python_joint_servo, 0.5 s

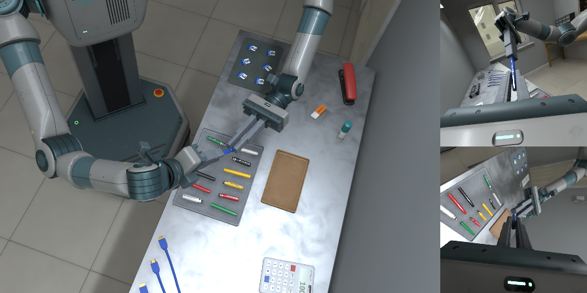R joints 64 4 -32 75 -91 95 52, 653 108 236, -22 79 -58, 2 59 80, 11. L joints 97 61 -127 108 -130 -35 16, 632 176 198, 41 -91 -1, -89 -40 -21, 12. Torso joints 634. Camera 1089 -159 1263, -39 25 -89, 44 90 6
right.servo_j([1.118, 0.077, -0.562, 1.301, -1.592, 1.666, 0.911])
right.gripper.move(0.011)
left.servo_j([1.694, 1.061, -2.220, 1.879, -2.263, -0.602, 0.273])
left.gripper.move(0.012)
torso.move(0.634)

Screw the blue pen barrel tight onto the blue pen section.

right.servo_j([1.114, 0.073, -0.551, 1.304, -1.604, 1.671, 2.157])
right.gripper.move(0.007)
left.servo_j([1.696, 1.058, -2.224, 1.876, -2.270, -0.608, 0.278])
left.gripper.move(0.000)
